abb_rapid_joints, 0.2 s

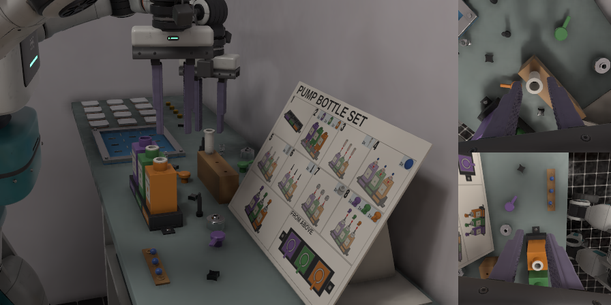R joints 130 40 -109 110 -59 88 -23, 390 -160 229, 0 0 -100, -100 5 0, 35. L joints 106 32 -102 89 -77 87 -59, 500 149 132, 0 0 -100, 91 -42 0, 40. Torso joints 328. Base. Camera 307 -1092 509, 18 93 -33, 98 -18 2
T_ROB_R: MoveAbsJ [130.2,39.5,-109.2,110.0,-58.9,87.7,-22.8], vmax, fine, tool0;
T_ROB_R: g_MoveTo 35.0;
T_ROB_L: MoveAbsJ [105.5,31.5,-101.6,89.1,-76.7,87.0,-59.1], vmax, fine, tool0;
T_ROB_L: g_MoveTo 40.1;
Set_torso [327.6];
Set_base [0.0,0.0,0.0];

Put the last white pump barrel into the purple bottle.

T_ROB_L: MoveAbsJ [105.3,31.5,-101.7,89.2,-76.9,86.7,-59.1], vmax, fine, tool0;
Set_base [-0.2,0.0,0.0];
